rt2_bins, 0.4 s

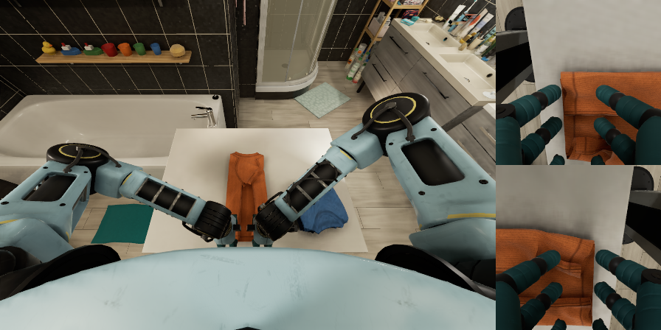R 197 -40 48, 0 9 -100, -100 0 0, 32, tips 19 -24 131, 19 24 131, -19 24 131, -19 -25 131. L 197 61 47, -1 -8 -100, 100 0 -1, 32, tips 18 24 131, 19 -24 131, -19 -25 131, -19 24 131. Base. Head 0 60. Camera 120 0 657, 50 0 -87, 0 -100 0

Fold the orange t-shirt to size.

0 128 128 124 128 128 128 180 128 128 128 128 128 128 128 128 128 128 128 128 128 129 124 130 128 128 181 128 128 128 128 128 128 128 128 128 128 128 128 128 128 128 128 128
